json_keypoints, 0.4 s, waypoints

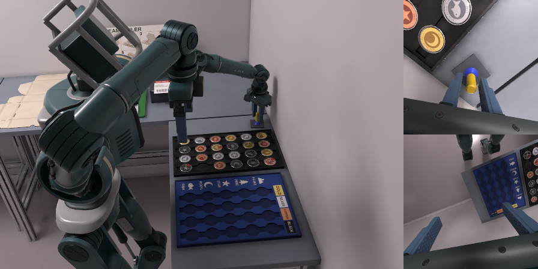R 318 -152 518, 0 0 -100, 0 100 0, 110. L 527 556 47, 0 0 -100, -65 76 0, 30. Base. Camera 437 -905 1059, -9 79 -61, 100 8 -4
{"right": {"points": [317.8, -152.1, 637.7, 317.9, -217.1, 517.6, 317.9, -87.1, 517.7]}, "left": {"points": [527.4, 556.5, 167.2, 510.7, 575.1, 47.1, 543.4, 537.0, 47.2]}, "base": [0.0, 0.0, 0.000]}

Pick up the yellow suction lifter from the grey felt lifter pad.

{"left": {"points": [526.9, 557.1, 162.6, 510.5, 575.8, 42.5, 543.2, 537.7, 42.6]}}
